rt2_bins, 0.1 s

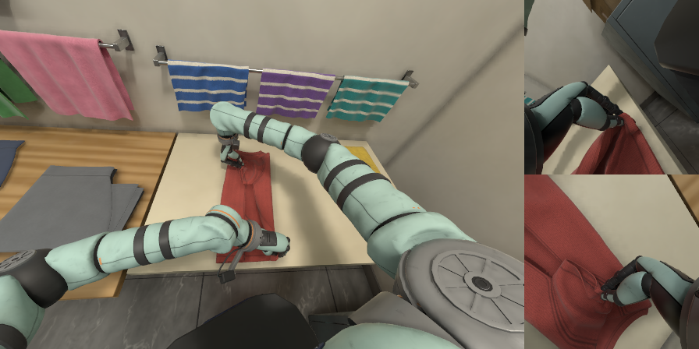R 597 -193 773, -24 -62 -74, 27 69 -67, 0, tips 12 33 105, 18 41 105, 3 39 105. L 268 -177 785, -10 -25 -96, 34 90 -27, 0, tips 13 -31 106, 20 -41 105, 4 -40 106. Base. Head -26 39. Camera 194 -38 1265, 53 -34 -78, -42 -90 10

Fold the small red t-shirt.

0 128 128 128 128 128 128 254 128 128 128 128 128 128 128 128 128 129 131 127 122 131 128 255 128 128 128 128 128 128 128 128 128 128 128 128 128 128
